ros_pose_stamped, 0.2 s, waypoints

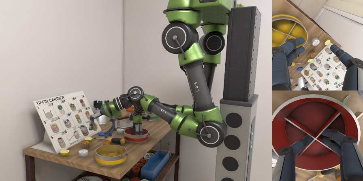R 461 -79 842, 0 1 -100, -77 63 1, 17, tips 0 -17 144, 12 17 146, -12 17 146. L 419 312 992, 47 14 -87, 62 65 44, 59, tips 0 39 145, 12 -38 147, -12 -38 146. Base. Camera -274 1107 1342, 52 -84 -15, -85 -53 2
right_pose: {position: {x: 0.4608, y: -0.0793, z: 0.8423}, orientation: {x: -0.427, y: 0.904, z: 0.004, w: 0.001}}
right_gripper: {position: 0.0173}
right_thumb: {thumb_x: 0.0000, thumb_y: -0.0174, thumb_z: 0.1444}
right_index: {index_x: 0.0115, index_y: 0.0169, index_z: 0.1461}
right_middle: {middle_x: -0.0115, middle_y: 0.0171, middle_z: 0.1457}
left_pose: {position: {x: 0.4186, y: 0.3117, z: 0.9919}, orientation: {x: 0.383, y: 0.888, z: 0.164, w: 0.196}}
left_gripper: {position: 0.0592}
left_thumb: {thumb_x: 0.0000, thumb_y: 0.0386, thumb_z: 0.1451}
left_index: {index_x: 0.0115, index_y: -0.0375, index_z: 0.1467}
left_middle: {middle_x: -0.0115, middle_y: -0.0379, middle_z: 0.1462}
base: {forward: 0.0000, left: 0.0000, turn_left: 0.000}

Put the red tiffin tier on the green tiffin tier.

right_pose: {position: {x: 0.4611, y: -0.0790, z: 0.8432}, orientation: {x: -0.427, y: 0.904, z: 0.004, w: 0.002}}
right_gripper: {position: 0.0023}
right_thumb: {thumb_x: 0.0000, thumb_y: -0.0084, thumb_z: 0.1414}
right_index: {index_x: 0.0115, index_y: 0.0089, index_z: 0.1441}
right_middle: {middle_x: -0.0115, middle_y: 0.0101, middle_z: 0.1434}
left_pose: {position: {x: 0.4185, y: 0.3116, z: 0.9921}, orientation: {x: 0.383, y: 0.887, z: 0.164, w: 0.196}}
left_gripper: {position: 0.0594}
left_thumb: {thumb_x: 0.0000, thumb_y: 0.0388, thumb_z: 0.1451}
left_middle: {middle_x: -0.0115, middle_y: -0.0380, middle_z: 0.1462}
base: {forward: 0.0001, left: -0.0002, turn_left: 0.000}
